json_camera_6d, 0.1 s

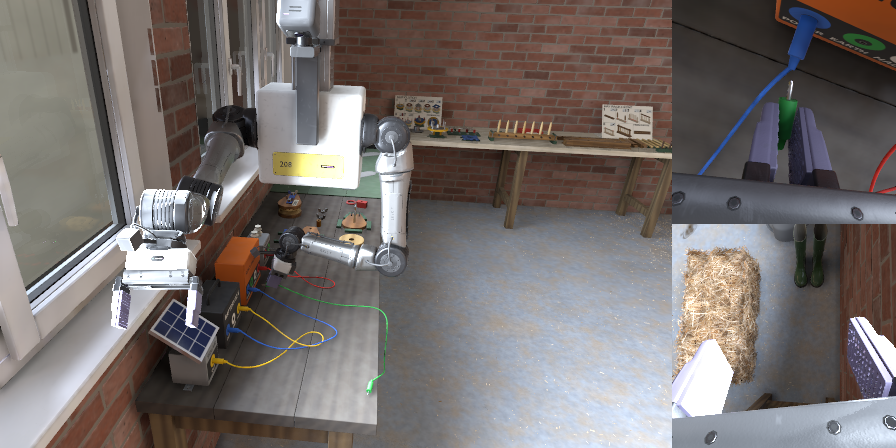R -270 143 696, 3 94 -34, -100 0 -9, 94. L -213 195 1564, -42 84 35, -9 -42 90, 13. Base. Camera 919, 3 -91 -42
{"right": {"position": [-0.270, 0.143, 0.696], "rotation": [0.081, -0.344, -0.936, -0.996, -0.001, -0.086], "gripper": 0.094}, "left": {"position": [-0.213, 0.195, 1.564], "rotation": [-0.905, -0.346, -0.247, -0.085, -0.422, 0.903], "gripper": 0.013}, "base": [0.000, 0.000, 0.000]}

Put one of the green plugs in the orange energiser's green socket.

{"right": {"position": [-0.270, 0.143, 0.696], "rotation": [0.081, -0.344, -0.936, -0.996, -0.001, -0.086], "gripper": 0.094}, "left": {"position": [-0.214, 0.195, 1.566], "rotation": [-0.906, -0.349, -0.240, -0.077, -0.422, 0.903], "gripper": 0.000}, "base": [0.000, 0.000, 0.000]}
